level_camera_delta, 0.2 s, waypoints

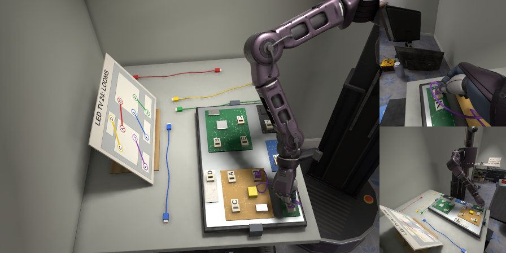R 256 942 455, 36 91 -21, -60 6 -80, 0, tips 12 39 105, 14 51 106, 6 38 53, -9 36 47, -18 35 42. Base. Camera 1040, -5 78 63, 100 6 0

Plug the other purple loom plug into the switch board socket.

R500505502506499513501t502522490i503479491m500500500r500500500l500500500 B500500500
